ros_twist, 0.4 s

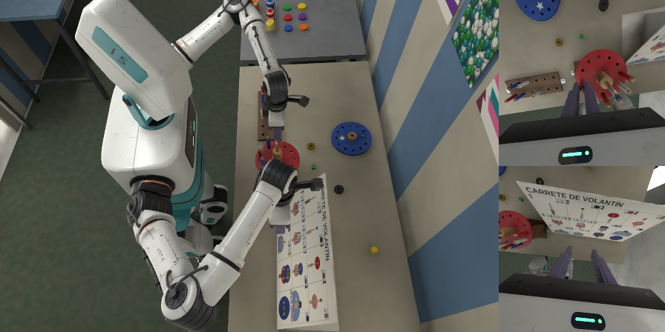R 379 -249 315, 0 0 -100, -8 -100 0, 48. L 397 106 204, 0 0 -100, -9 -100 0, 13. Base. Camera 358 -588 1226, -5 49 -87, 100 -4 -8

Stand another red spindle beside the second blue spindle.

right_twist: {linear: {x: 0.000, y: 0.000, z: 0.000}, angular: {x: 0.00, y: 0.00, z: 0.00}}
right_gripper: {position: 0.048}
left_twist: {linear: {x: 0.000, y: 0.000, z: -0.019}, angular: {x: 0.00, y: 0.00, z: 0.00}}
left_gripper: {position: 0.008}
cmd_vel: {linear: {x: 0.000, y: 0.000}, angular: {z: 0.000}}
